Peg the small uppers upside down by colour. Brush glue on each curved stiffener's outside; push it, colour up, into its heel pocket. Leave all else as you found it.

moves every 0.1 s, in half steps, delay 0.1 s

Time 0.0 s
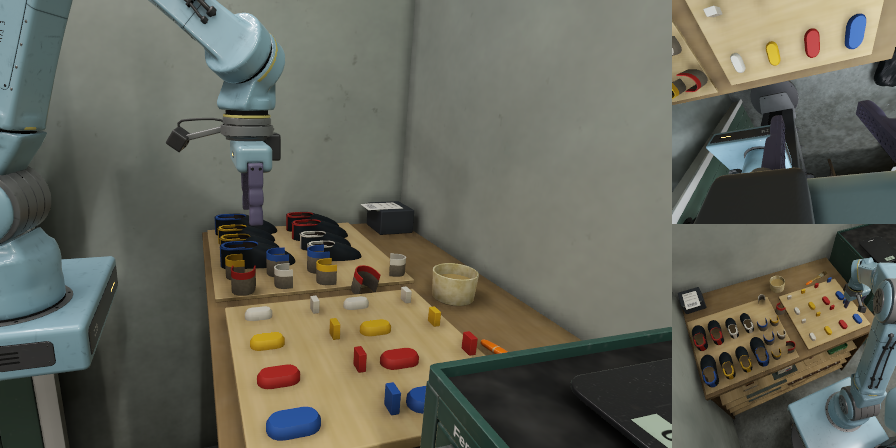C516 R470536405501600500528500404072e401444422

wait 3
Re494510500
R500498500e490516500
Re488520499
Re488520499
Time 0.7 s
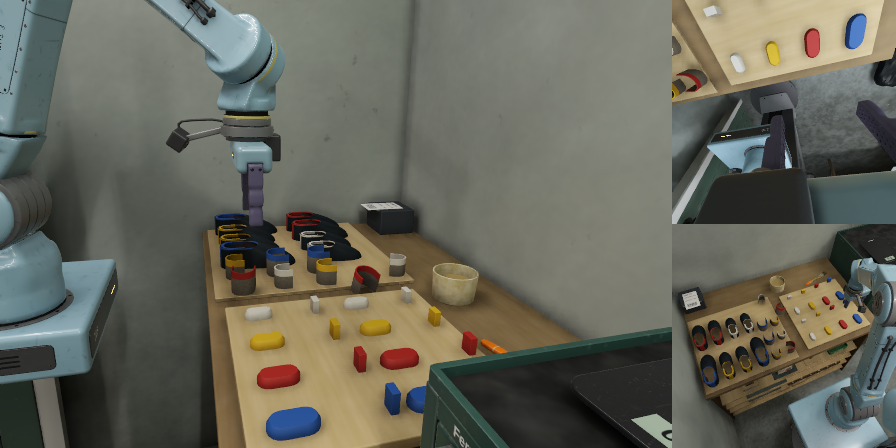C516 R470536405501600500528500404072e400446422

Re486526501
Re486530501
Re486532499
Re486534499
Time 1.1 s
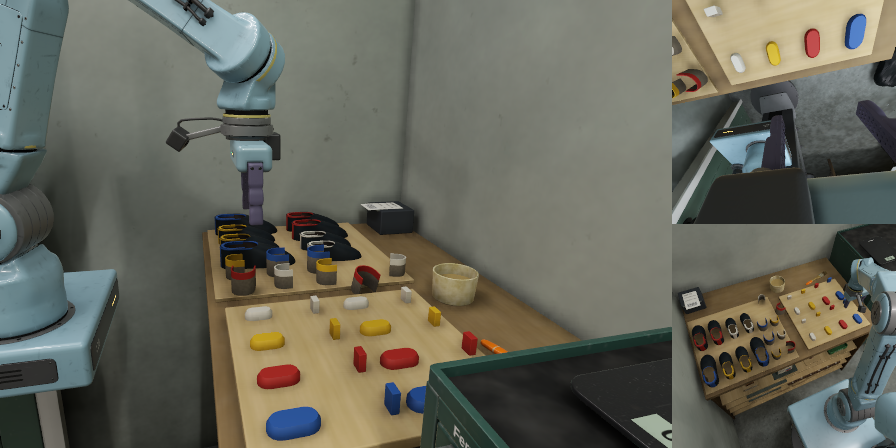C516 R470536405501600500528500404072e397451422

Re486536499
Re486538499
Re488538501
Re490538500
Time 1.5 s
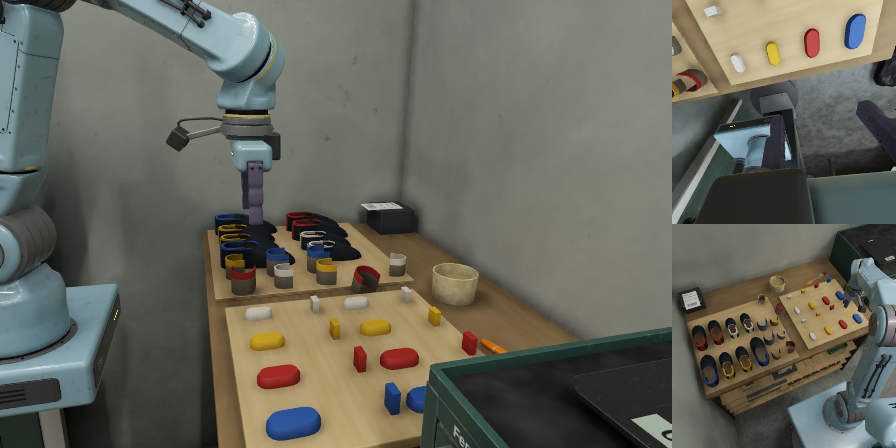C516 R470536405501600500528500404072e393461422

Re490538498
Re492538498
Re494538500
Re494538500
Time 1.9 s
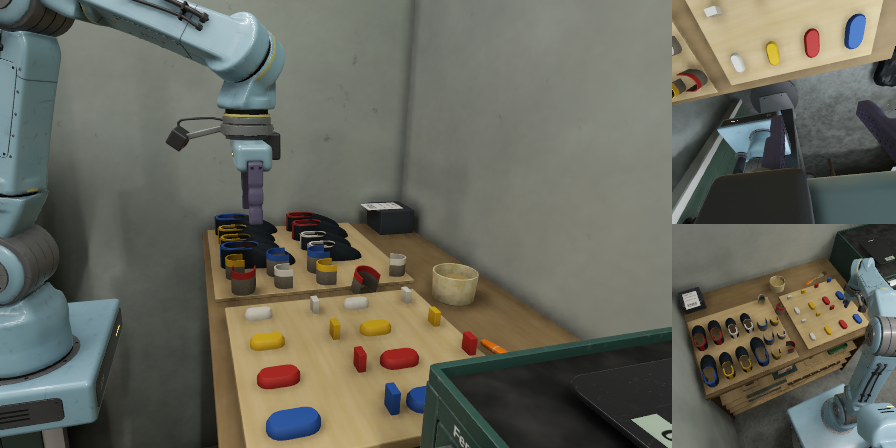C516 R470536405501600500528500404072e391469422

R500502500e494538498
Re496536498
Re498532500
Re498524500
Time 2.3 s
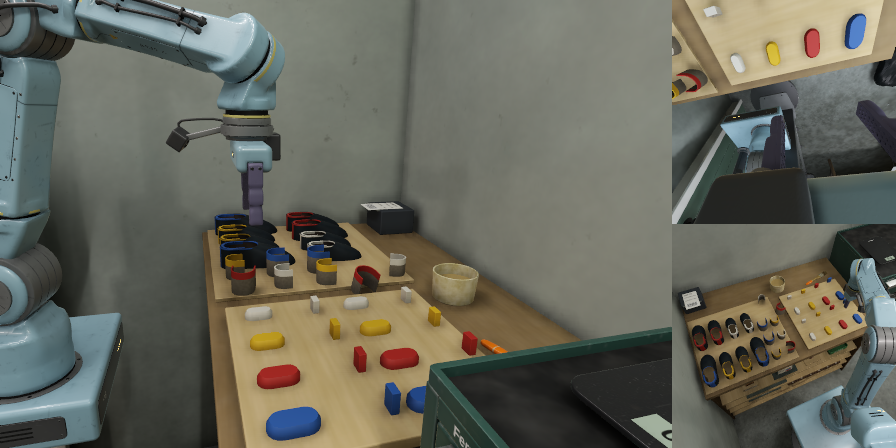C516 R470536405501600500528500404072e390477422

Re500518500
R502502498
Re500508500
R500502500
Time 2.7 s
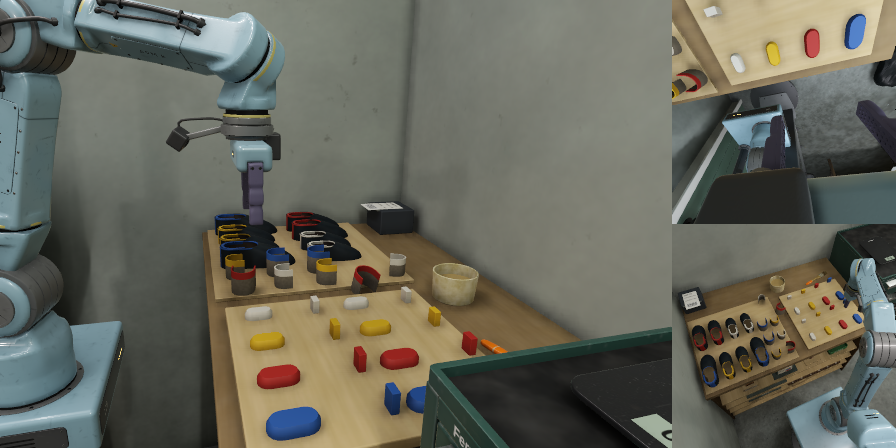C516 R470536405501600500529500404072e390480422

hold
hold
hold
R495510516500500500497
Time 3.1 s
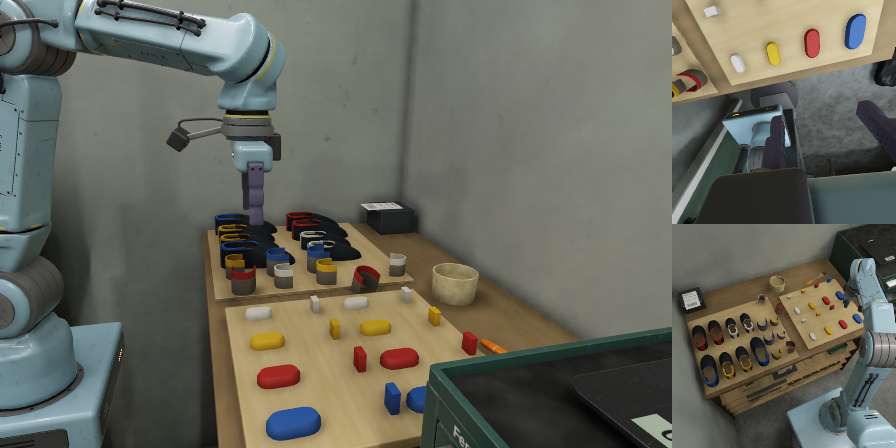C516 R470536405501600500529500404072e390480422

R488520539
R477534567
R470548589
R464554602498496500500
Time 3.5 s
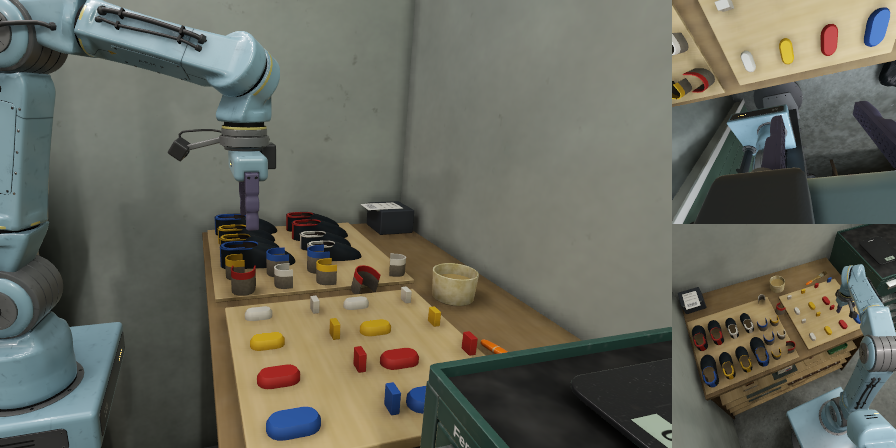C516 R466543419501600500529500404069e384479423

R465556608498488500500
R465554606500466500500
R466552600500444500500
R470546589494426498500
